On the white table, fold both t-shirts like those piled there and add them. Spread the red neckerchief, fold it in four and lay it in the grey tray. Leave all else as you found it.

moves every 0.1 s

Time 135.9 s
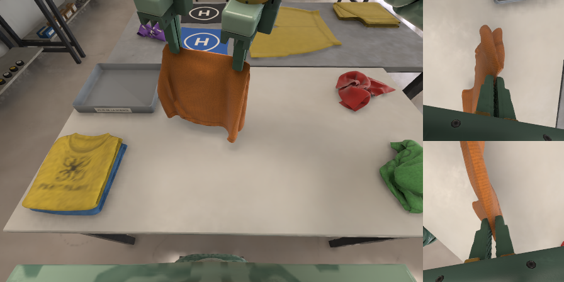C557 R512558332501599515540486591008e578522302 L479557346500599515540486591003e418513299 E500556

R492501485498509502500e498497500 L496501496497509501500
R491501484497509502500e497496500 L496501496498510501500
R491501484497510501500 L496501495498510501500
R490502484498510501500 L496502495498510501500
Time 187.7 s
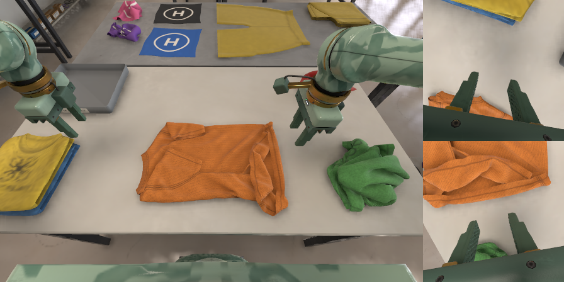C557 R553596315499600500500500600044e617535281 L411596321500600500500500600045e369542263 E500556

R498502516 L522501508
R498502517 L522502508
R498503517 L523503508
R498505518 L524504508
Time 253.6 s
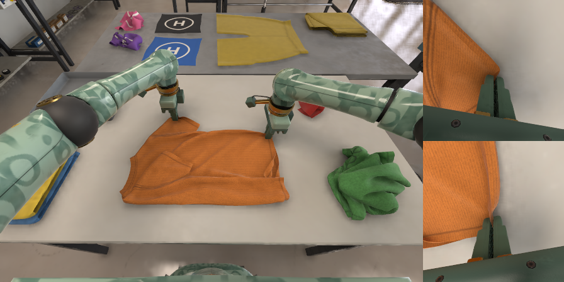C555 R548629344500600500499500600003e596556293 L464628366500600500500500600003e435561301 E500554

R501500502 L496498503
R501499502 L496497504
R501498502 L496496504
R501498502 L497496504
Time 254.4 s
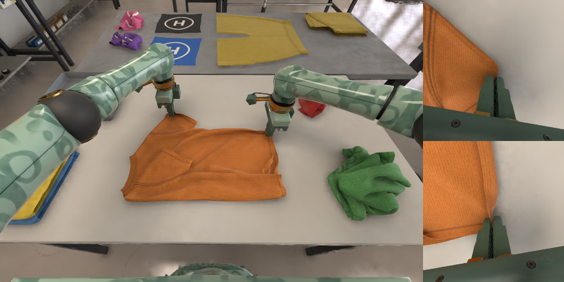C555 R549628346500600500499500600003e595556293 L461626369500600500499500600003e437558302 E500554

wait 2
R500499500 L500499500
R500497499501500500500 L500494499501500500500
R500495499503500500500 L500488498
R500494498503500500500 L499485497502500500500
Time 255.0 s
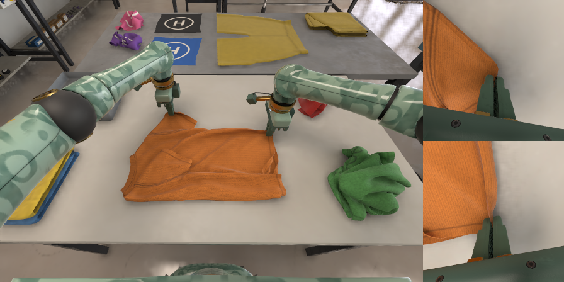C555 R549627346500600502499498600003e597555293 L461624369500600501499499600003e434558301 E500554

R500494499503500500500 L500485496
R500494499503501500500 L499486495502500500500
R500494498503501500500 L499485495
R500494498503500500500 L500485494502501500500
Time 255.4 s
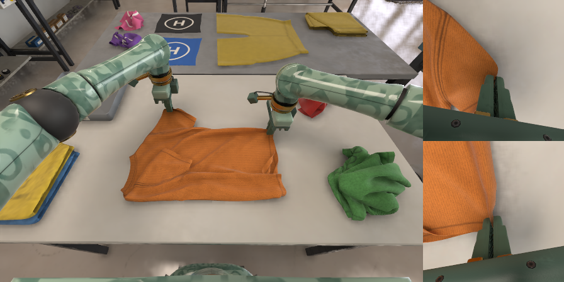C555 R549624345500600506500494600003e599554292 L461618367500600504499496600003e427557301 E500554

R500494497503500500500 L500485494
R500494497503500500500 L500485493502500500500
R501494497503500500500 L500485493
R500495497503500500500 L500486491502500500500
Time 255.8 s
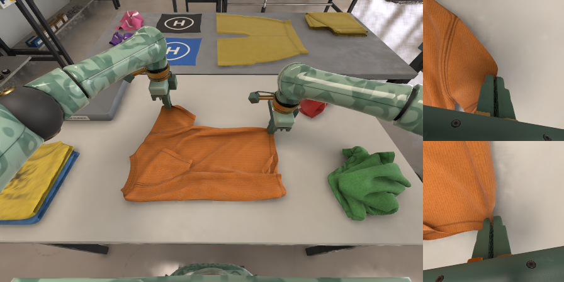C555 R549622344500599511500489599003e601553291 L461611364500600507500493600003e421555300 E500554

R500495497503500500500 L499486490
R500494497503500500500 L500485489502500500500
R500493496504500500500 L500485488
R500494495504500500500 L500486486501500500500
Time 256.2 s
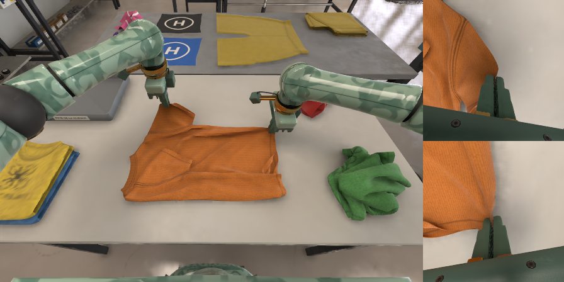C555 R549620344500599515500485599003e604552289 L461606361500600510500490600003e415553299 E500554

R500494494503500500500 L500486485502500500500
R500494495503500500500 L500487484
R500494495504500500500 L499488483501500500500
R500495494504500500500 L500490483502500500500
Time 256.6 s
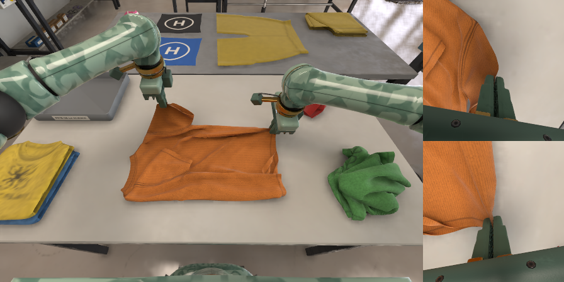C555 R549617341500598521500479598003e606551287 L461600353500599512500488599003e408551297 E500554

R500496494504500500500 L500491483
R500496494504500500500 L500492482501500500500
R500496493504500500500 L500492481502500500500
R500496493504500500500 L500493480502500500500
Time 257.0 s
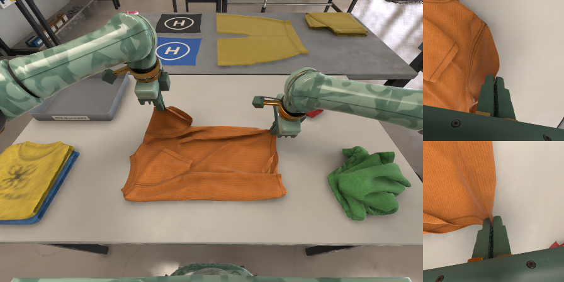C555 R549616339500596526500474596003e609551285 L461597346500599515500485599003e403550295 E500554

R500497492504500500500 L500493479502500500500
R500497493504500500500 L500494479
R500497493504500500500 L500495479501500500500
R500498492503500500500 L500497479502500500500
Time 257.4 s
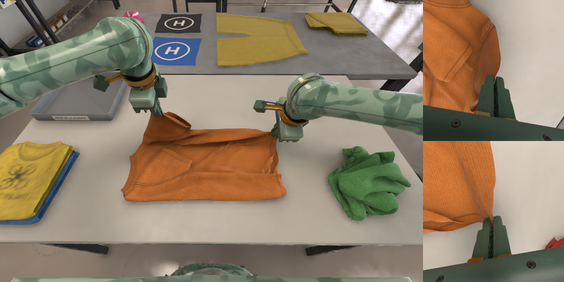C555 R549615336500595532500468595003e611551283 L461594337500598518499482598003e398548292 E500554

R500499492504500500500 L500498479502500500500
R500499492504500500500 L500500479502500500500
R500500492504500500500 L500501479
R500500492504500500500 L500503479502500501500
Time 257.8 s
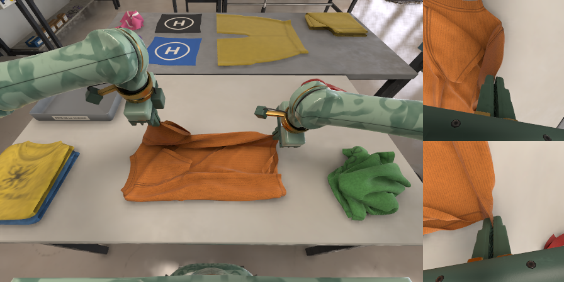C555 R549614333500593537500463593003e613551281 L461594329500598521499479598003e394547290 E500554

R500500492504500500500 L500503479
R500501493504500500500 L500504479502500500500
R500501493504500500500 L500504479502500500500
R500501493504500500500 L500505480502500500500
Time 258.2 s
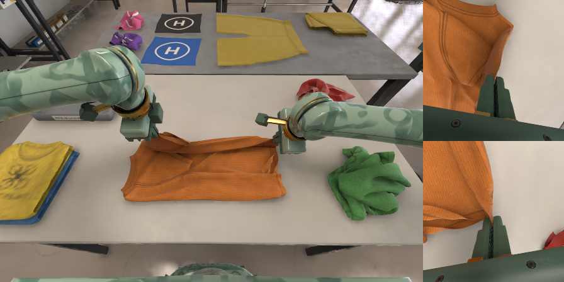C555 R549615330500591541500459591003e615553279 L461596321500597524499476597003e391547288 E500554

R500501493504500500500 L500505481502500500500
R500502494504500500500 L500507482502500500500
R500502494504500500500 L500508483502500500500
R500503494504500500500 L500509483502500500500
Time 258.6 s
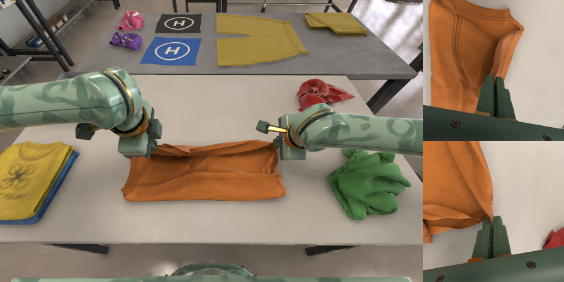C555 R549616327500588547500453588003e616554278 L461599312500596527499473596003e390549286 E500554

R500503494505500500500 L500511483
R500504494505500500500 L500512484502500500500
R500504494504500500500 L500512485502500500500
R500504495504500500500 L500513487502500500500
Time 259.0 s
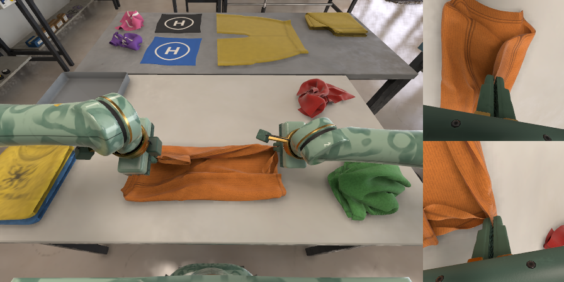C555 R549617325500585552500448585003e617556276 L461604306500596530499470596003e389552285 E500554

R501505496504500500500 L500513489502500500500
R500505497504500500500 L500513490502501501500
R500504497503500500500 L500513492502500501500
R500504497503500500500 L500513493502500500500
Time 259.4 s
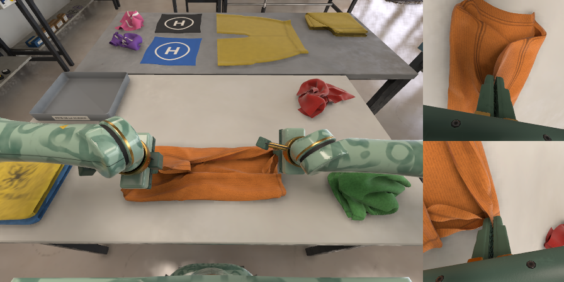C555 R549619324500582557500443582003e617559274 L461609302500595532500468595003e389556284 E500554

R500504498504500500500 L500513493503500500500
R500504498504500500500 L499514494
R500505498504500500500 L500514495502500500500
R500505499503500500500 L500514496502500500500
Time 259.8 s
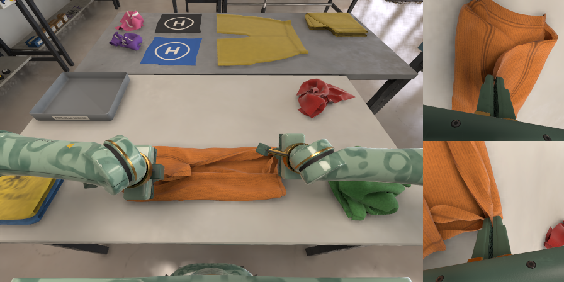C555 R549621323500579561500439579003e617561273 L461615299500594535500465594003e389561282 E500554

R500504499503500500500 L500514496502500500500
R500504499503500500500 L499514496502500500500
R500504499503500500500 L500513497502500500500
R500503499 L500508498
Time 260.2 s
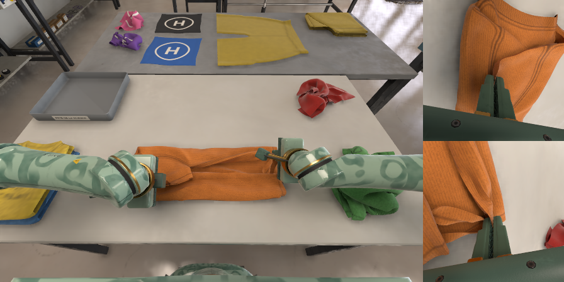C555 R549623323500577564500436577003e617563272 L461621298500593537500463593003e389566280 E500554

hold
hold
hold
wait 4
R500498498500500500513 L500498499499500500513
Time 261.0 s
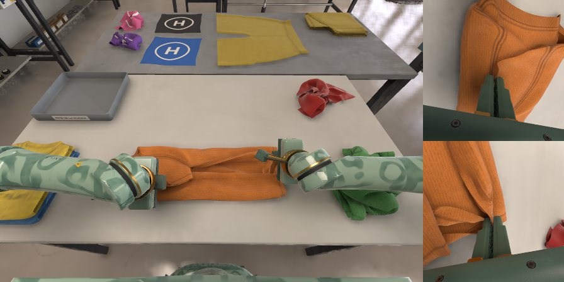C555 R549624322500577564500436577003e617563272 L461622298500593538500462593003e389566280 E500554

R500497497 L500497498498500500500
R500497498
hold
L500499500
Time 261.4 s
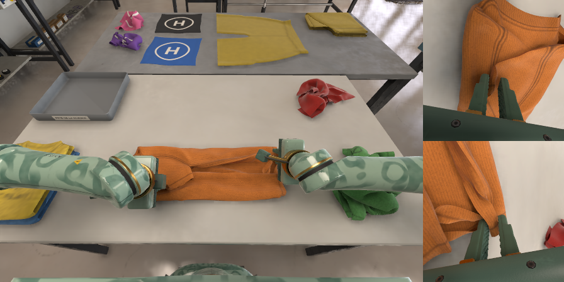C555 R549623322500577564500436577016e618563272 L461621297500593536500464593016e389565280 E500554

hold
hold
hold
R499496496500500500504 L500496498496500499504
R499492492499500500508 L500492496493500499508
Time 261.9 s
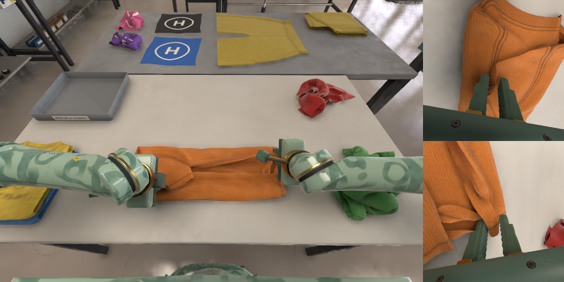C555 R549622321500577564500436577024e618563272 L461620297500595533500467595024e389565280 E500554

R500490491498500500500e502493501 L500489495490500500500
R500489491497500500500 L501489495489501500500
R500489491496502501500 L502488497490503500500
R500488490494504502505 L502487499492504500505
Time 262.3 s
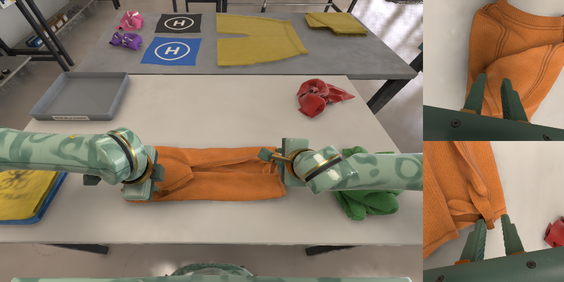C555 R549618317500580560502440580029e619560272 L461615296501598519502481598029e389559282 E500554

R501488490492505503500 L504487501493506501500
R501487491491506503500 L506487504494506501500
R501488492491506503500 L508487507494506501500
R500488493491505503503 L509487508494506501503
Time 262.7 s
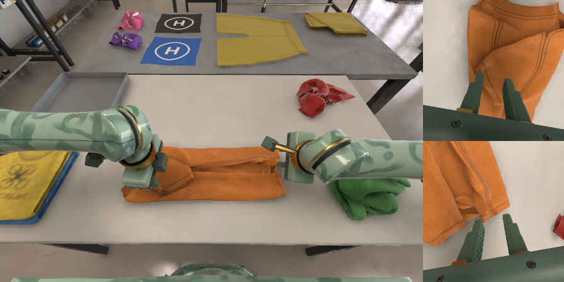C555 R549612313501587550511451586032e619556273 L464610298501600510511490599032e391555286 E500554

R500489494492505503500 L509489508495506500500
R500490495494504503500 L509491508496505500500
R500494497496503502500 L505494505
L502497502499501500500
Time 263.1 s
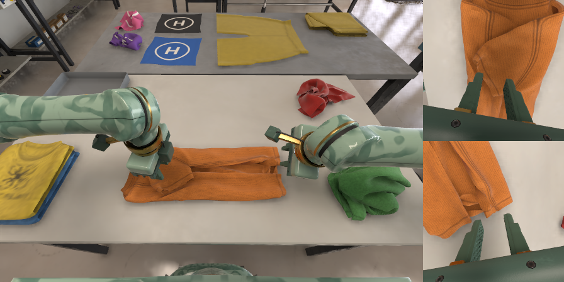C555 R549609312500590543518458589032e620553274 L467607300501600505517495598032e395552289 E500554

hold
hold
L500500499 B500499500
B500492500
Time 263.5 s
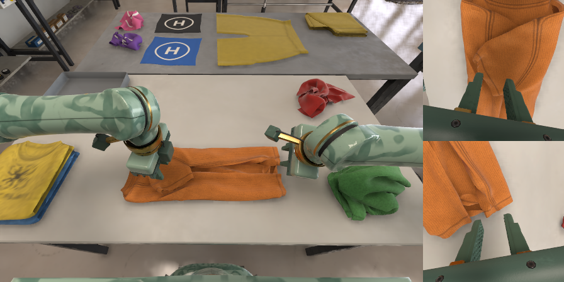C555 R549609312500591543517458589032e620553274 L467607300501600505517495598032e395552289 E500554

B500480500
B501471500
B501472500
B500482500
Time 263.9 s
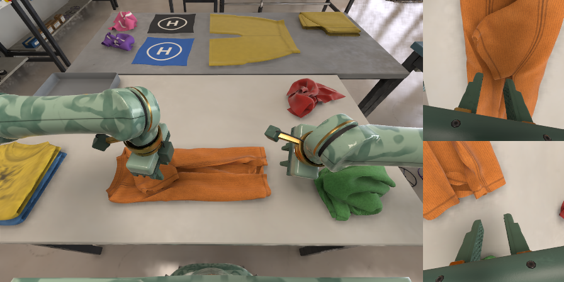C555 R549609312500591543518458589032e617553274 L466607300500600505517495598032e392552289 E500554

hold
hold
hold
hold
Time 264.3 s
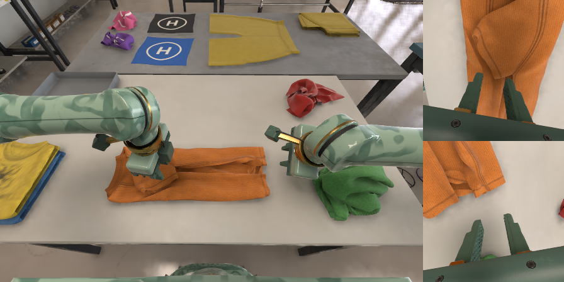C555 R549609312500590543517458589032e620553274 L467607300501600505517495598032e394552289 E500554

hold
hold
hold
hold
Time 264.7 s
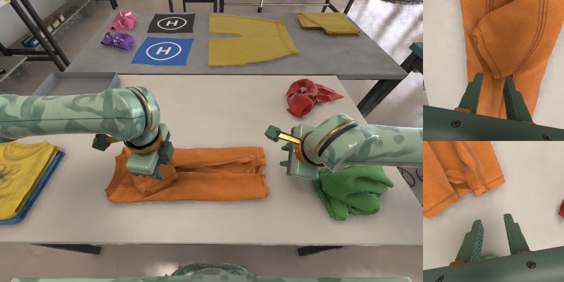C555 R549609312500590543517458589032e620553274 L467607300501600505517495598032e395552289 E500554

L501499500500501500500
R500498498499503501500 L506498504500504500500
R500497496497507502500 L512497509499508500500
R501496495496509503500 L516497512499510500500
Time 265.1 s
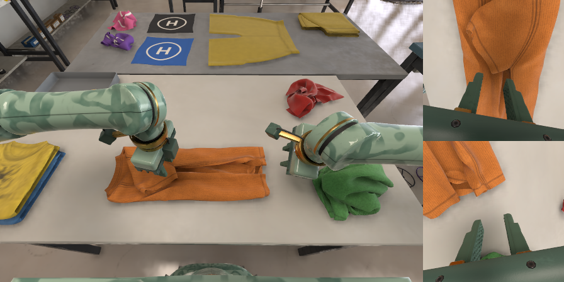C555 R549608311501592540524461589032e619552274 L470606303501600504525496597032e397552291 E500554

R501496495496510504503 L518497512499511500503
R500496494496510504500 L518497512500512501500
R500496494496510503500 L519497512500513501500
R499496494496510503500 L519497513499513500500
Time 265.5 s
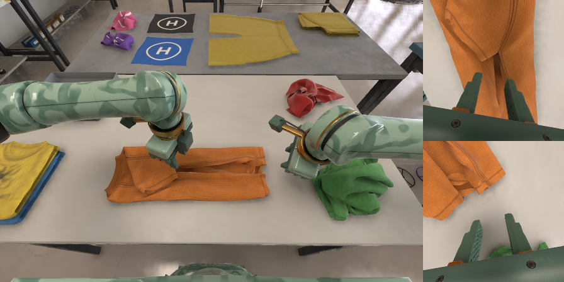C555 R549607309501593535537467587035e619551275 L477606308500600503539497592035e405552296 E500554

R499497494496511504500 L520497513499513500500
R499497493495512504500 L521498512499514500500
R499497493495512504500 L521498512500515500500
R498498493495512504500 L521499511500515500500
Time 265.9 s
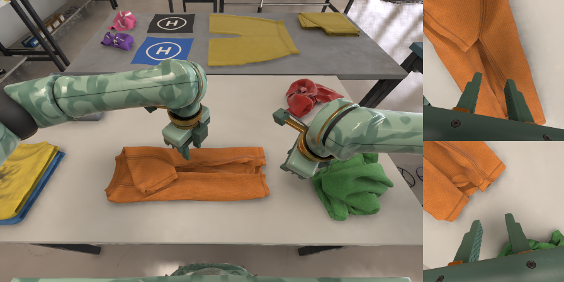C555 R549606306502596528555476580035e619549276 L486605314500600501560499580035e414553299 E500554

R498498493495512504500 L522499510499515500500
R498499492495513505500 L523499509499515500500
R498499493495513505500 L523499509500515500503
R497499493495514503500 L522500508501516500500
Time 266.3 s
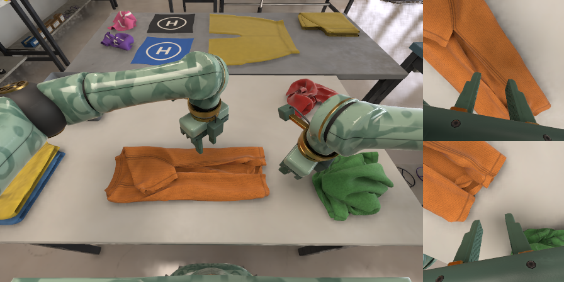C555 R548605303500598521570485569035e618548276 L496605318500600499576501565038e425554301 E500554

R497500492495514502503 L521501507501516500500e523509501
R497501492496514502500 L520502507500516499500
R497501492496514502500 L521502507500516499500
R496501491496514502500 L521502506501515500500
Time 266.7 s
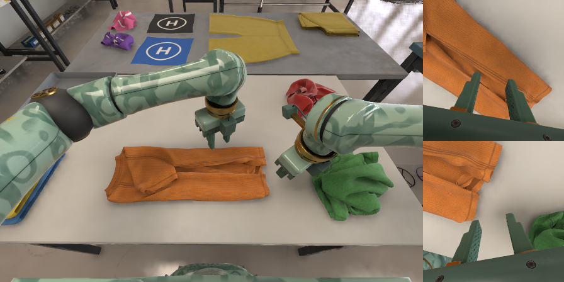C555 R547606300501599515584491554038e617547278 L505606321500600499589501545038e435557302 E500554

R496501491496514501500 L520502506501515500500
R496501491496514501500 L520503506501516499500
R495502492496513502500 L520504507500515499500
R494502493496513502500 L521504506500515500500
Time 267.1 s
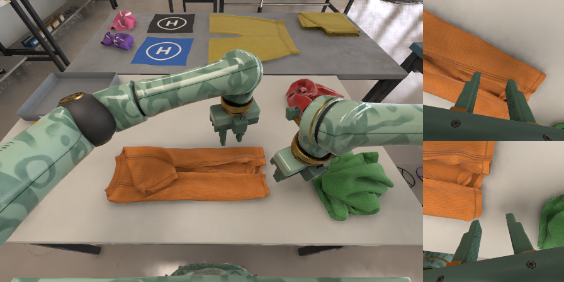C555 R545607297502600509593495536038e615546280 L513607324500600499597501525038e444559301 E500554

R494503493496513502500 L521504506501514500500
R494503493496513501500 L522504505501512499500
R493503493496512501500 L522505505501509499500
R493503495496511501500 L523506504501507500500
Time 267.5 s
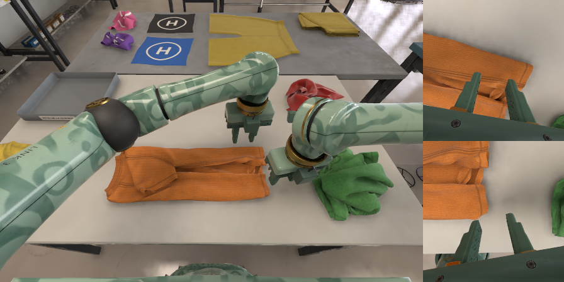C555 R542608294501600503598498519038e613546283 L523609326500600499600500508038e455560299 E500554

R493504496497511502500 L523508502501505500500
R493508496498510501500 L524510500500503499500
R493512497499508501500 L523511499500503499500
R492516498500507501500 L523511499501503500500
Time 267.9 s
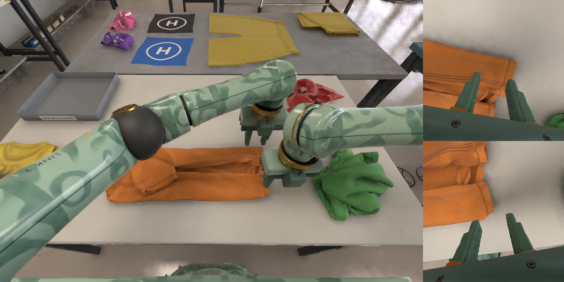C555 R539612293500600500600500505038e611548285 L532614327499600499600501502038e467561295 E500554

R492519498500506500500 L521510499501502500500
R495513499500504500500 L513506499501501499500
hold
hold
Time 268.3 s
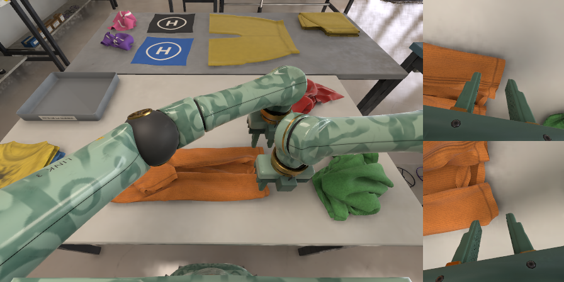C555 R537617293500600500600500500038e608551286 L537616327500600500600500500038e473560292 E500554

R500499499
R500500499
R499503500 L501503500
R497506501 L500507501
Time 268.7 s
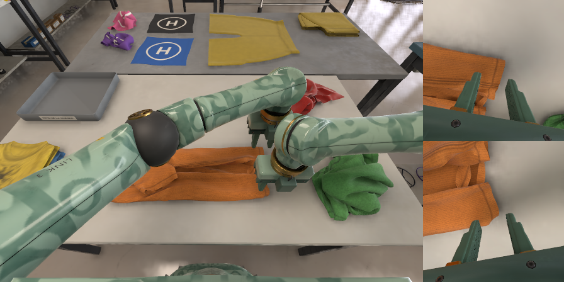C555 R537618293500600500600500500038e608552286 L537617327500600500600500500038e473561292 E500554

R497509501 L500509502
R497510501500500500503 L500509502500500500503
R498510500 L500510501
R498510500 L500511500
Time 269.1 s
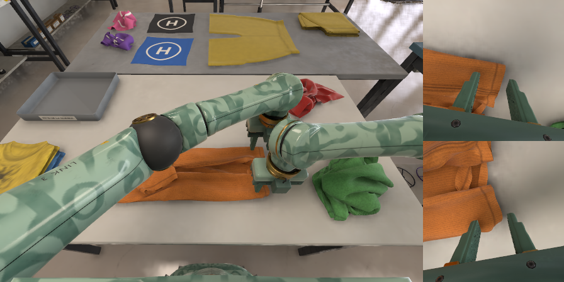C555 R536622293500600500600500500041e607555286 L537621328500600500600500501041e475562291 E500554

R499511500 L500512500
R500510500 L500511500
R500509500 L500509500
R500508500 L500507500e500497501
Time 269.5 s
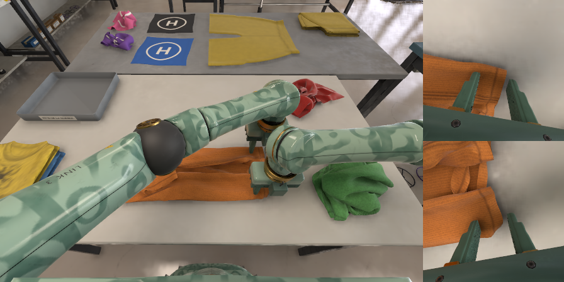C555 R536626293500600500600500500041e606557285 L537626327500600500600500500041e476563289 E500554

L500504500e499494502
R500501499 L499501501501499500500
hold
L500500499500500500500
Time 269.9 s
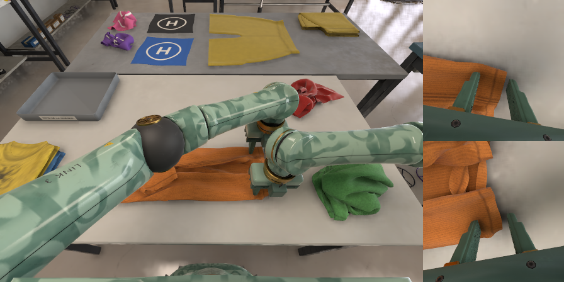C555 R536627293500600500600500500041e606558285 L537627328500600500600500501041e476562290 E500554

hold
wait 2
R500501500 L500500499
R500502500 L500502500
R500503500 L500503500
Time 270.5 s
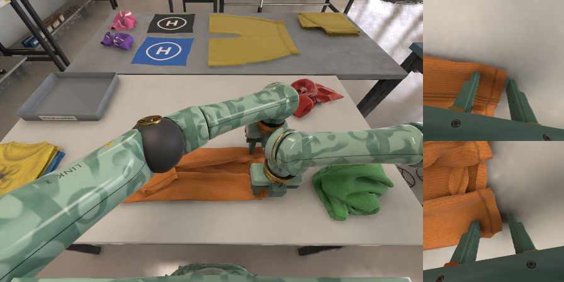C555 R536628293500600500600500500041e606559285 L537627328500600500600500501041e476562290 E500554

R499503499 L500502499
R499503499 L499502499
R500503499 L499503500
hold
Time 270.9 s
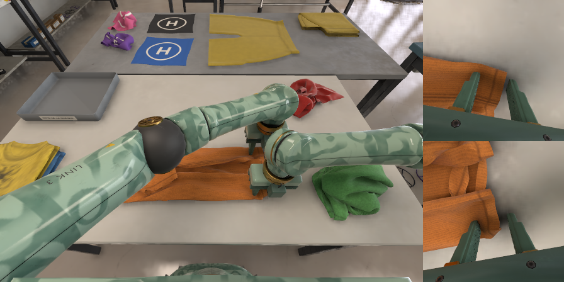C555 R536628293500600500600500501041e606559285 L537628328500600500600500501041e476562290 E500554

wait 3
R500503500
L499503500
hold
R500502499500500499494 L499503500500500499494
hold
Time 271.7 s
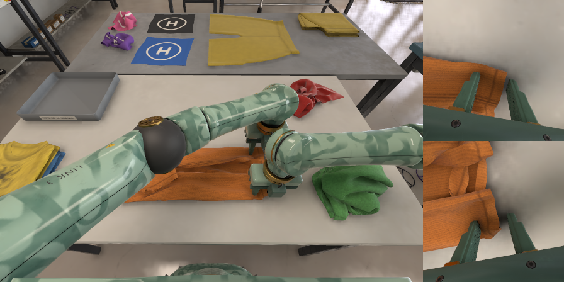C555 R536628294500600501600500500036e606559285 L537628328500600501600500501036e476562290 E500554

hold
R501503500
R501503500499500500494 L500503500500500500493
hold
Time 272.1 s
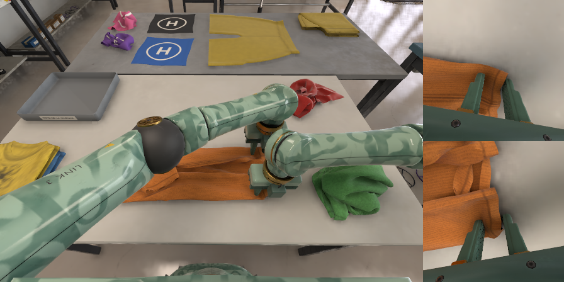C555 R536628294500600501600500501029e607559285 L537628328500600501600500501028e476563290 E500554

R501503500500500499494 L501502500500500500495
R501502500500500499500
R501503500500500499494 L500503500499500499493
hold
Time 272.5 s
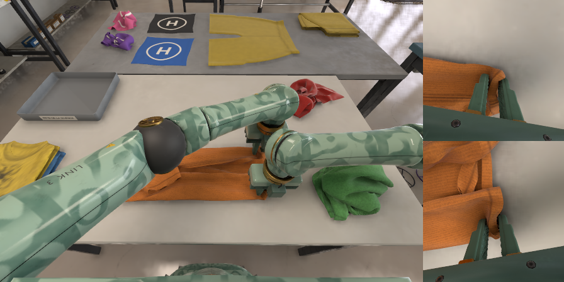C555 R536628294500600501600500501017e606559285 L537628328500600500600500501017e477562290 E500554

R501503499499500499494 L500503500500500499494
hold
R502503500500500500496 L500503500500499500496
hold
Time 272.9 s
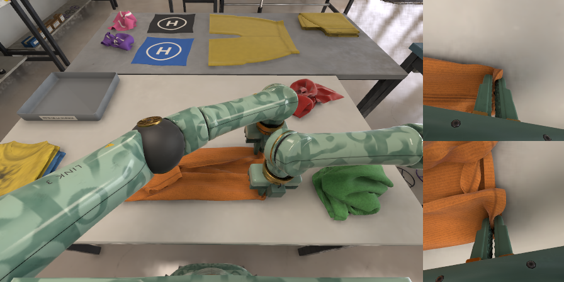C555 R536628294499600501600501501005e607559285 L537628328500600501600500501007e476563290 E500554

R502503500500500499495
R501503500499500499500
hold
hold
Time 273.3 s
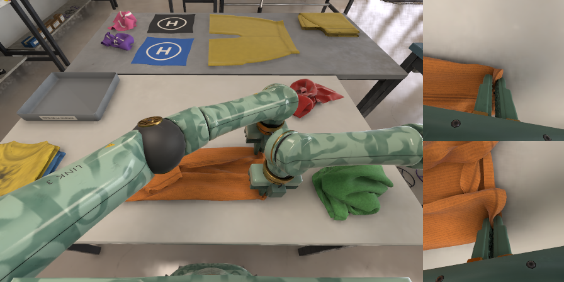C555 R536628294500600500600500501003e606559285 L537628328500600501600500501007e476562290 E500554

hold
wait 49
R500497499500501499500 L499497500500501499500e494490507
R499491499500501498500 L498491500e490488510
R498486499500500498500 L497487500499500498495
